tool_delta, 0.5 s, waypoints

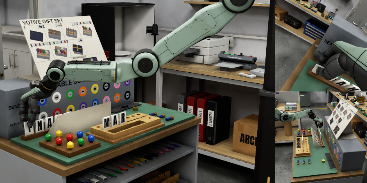R -436 545 1694, -11 98 -13, -74 0 67, 1, tips 19 45 148, 31 65 150, 9 66 150, -13 48 75. Base. Camera 627, 0 24 97, 100 -1 0

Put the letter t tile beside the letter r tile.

R512498420500500500499t502515495i498492497m499494497r500501495 B500500500
